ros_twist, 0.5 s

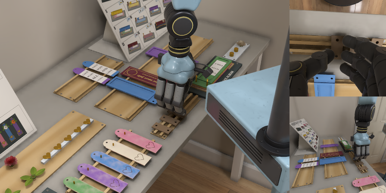R 366 203 49, -1 0 -100, -54 84 0, 11, tips 0 -18 176, 30 17 178, 0 16 178, -30 16 178. Camera -551 719 853, 73 -33 -60, -41 -91 -1

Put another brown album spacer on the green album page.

twist: {linear: {x: -0.002, y: 0.002, z: -0.032}, angular: {x: 0.00, y: 0.00, z: 0.02}}
gripper: {position: 0.002}
thumb: {thumb_x: 0.000, thumb_y: 0.006, thumb_z: 0.001}
index: {index_x: 0.000, index_y: -0.010, index_z: 0.001}
middle: {middle_x: 0.000, middle_y: -0.010, middle_z: 0.001}
ring: {ring_x: 0.000, ring_y: -0.009, ring_z: 0.001}
